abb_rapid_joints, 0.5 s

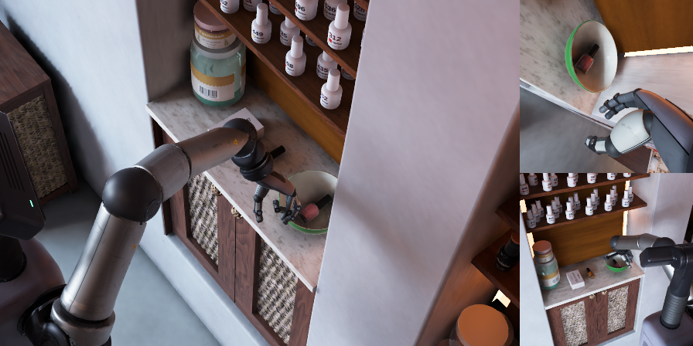R joints 144 -12 10 83 -36 -62 49, 529 -128 132, -41 -32 -86, 85 -47 -23, 38, tips 13 14 104, 20 65 106, 5 65 105, -8 34 55. Torso joints 781. Camera -75 -774 1587, 37 42 -83, 78 -63 3
MoveAbsJ [144.1,-12.0,9.6,82.8,-35.6,-62.1,49.2], vmax, fine, tool0;
g_MoveTo 38.2;
Set_thumb [12.8,14.3,104.2];
Set_index [20.2,64.9,105.6];
Set_middle [5.1,65.3,104.9];
Set_ring [-8.5,33.7,55.3];
Set_torso [780.6];

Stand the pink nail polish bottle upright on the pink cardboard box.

MoveAbsJ [139.5,-13.2,5.6,76.0,-32.7,-61.7,71.3], vmax, fine, tool0;
g_MoveTo 38.3;
Set_thumb [12.9,14.0,104.2];
Set_index [19.6,64.4,104.8];
Set_middle [5.1,65.5,105.0];
Set_ring [-8.5,33.8,55.6];
